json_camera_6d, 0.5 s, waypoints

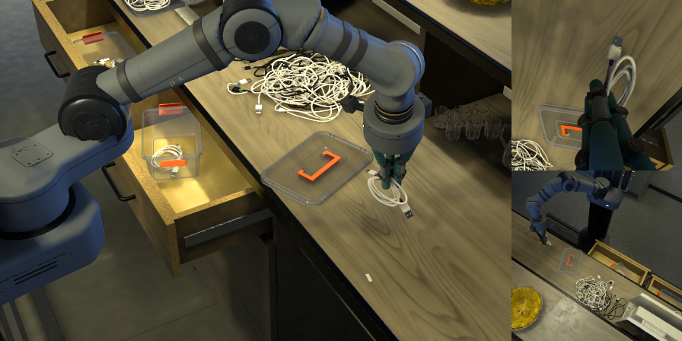R 248 17 1487, 11 59 80, 8 80 -60, 8. Base. Camera 1235, -3 -78 -62
{"arm": {"position": [0.248, 0.017, 1.487], "rotation": [0.991, -0.128, -0.041, 0.079, 0.798, -0.598], "gripper": 0.008}, "base": [0.000, 0.000, 0.000]}

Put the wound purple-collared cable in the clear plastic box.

{"arm": {"position": [0.248, 0.017, 1.487], "rotation": [0.991, -0.129, -0.041, 0.079, 0.798, -0.598], "gripper": 0.001}, "base": [0.001, 0.006, 0.015]}
